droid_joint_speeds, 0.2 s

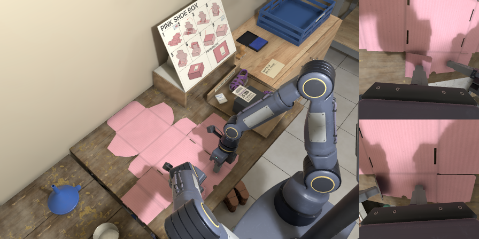R joints -24 30 -8 122 5 29 13, 362 -51 16, 0 31 -95, 1 -95 -31, 0. L joints -3 24 14 122 -14 35 27, 361 78 42, 0 -30 -95, 1 -95 30, 0. Torso joints 488. Base. Camera 81 467 1124, 40 -43 -81, -73 -68 0

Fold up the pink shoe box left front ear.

[-0.15, -0.15, -0.18, 0.00, -0.16, 0.20, 0.15, 1.00, -0.15, 0.32, -0.13, 0.05, -0.16, -0.36, 0.19, 1.00, 0.001, 0.000, 0.000, 0.00]
